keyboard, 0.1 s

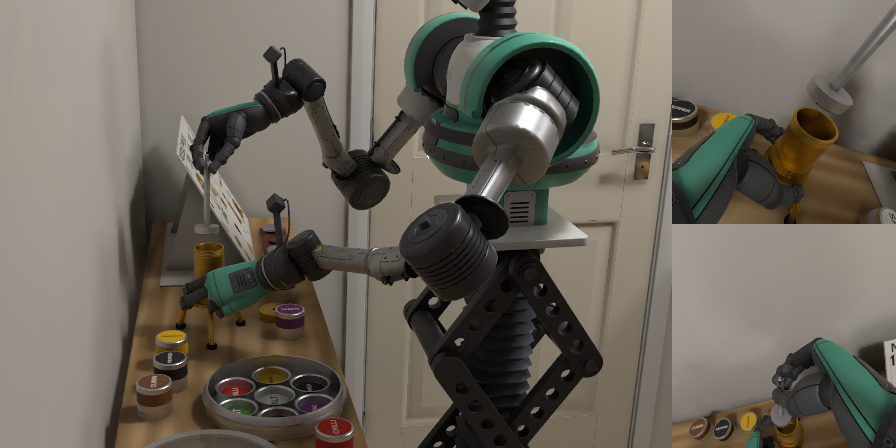R -203 339 1410, -26 72 -64, -94 -3 35, 3, tips 15 37 124, 24 55 125, 7 56 126, -10 43 56, -22 42 51. L -200 559 1396, -38 58 72, 87 -5 49, 61, tips 16 -12 125, 24 -85 126, 6 -89 125, -10 -42 56, -22 -41 51. Base. Camera 633, 0 30 96, 100 -2 0

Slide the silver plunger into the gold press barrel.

R> f4 q2 x3 L> x14
